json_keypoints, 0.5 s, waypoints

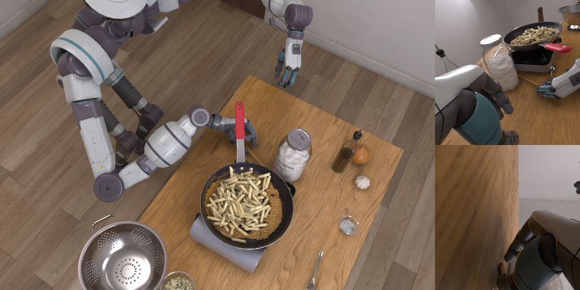R 767 -31 18, 81 -25 -53, 35 93 9, 12, tips 21 35 153, 23 81 155, 9 55 93. L 749 216 188, -15 -22 -96, -69 72 -6, 31, tips 21 -32 153, 30 -83 154, 6 -84 154. Camera 1063 -869 1479, -24 45 -86, 85 52 4
{"right": {"points": [669.8, -0.5, 82.1, 760.9, -46.0, 16.7, 772.2, -16.1, 19.5], "thumb": [21.3, 35.2, 153.4], "index": [23.2, 80.8, 154.7], "middle": [8.9, 54.7, 93.1]}, "left": {"points": [766.2, 242.4, 304.1, 731.1, 234.0, 186.9, 766.3, 197.5, 189.9], "thumb": [21.4, -32.4, 153.0], "index": [30.0, -83.5, 154.4], "middle": [6.1, -83.8, 154.4]}}

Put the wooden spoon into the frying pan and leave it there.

{"right": {"points": [684.7, 33.7, 82.1, 772.6, -17.6, 16.6, 785.8, 11.5, 19.3], "thumb": [21.9, 37.0, 152.5], "index": [22.8, 81.2, 154.7], "middle": [8.9, 54.7, 93.2]}, "left": {"points": [766.1, 242.3, 304.1, 731.1, 233.8, 186.9, 766.2, 197.5, 190.0], "thumb": [21.2, -32.7, 153.3], "index": [30.0, -83.6, 154.2], "middle": [6.0, -84.2, 154.5]}}
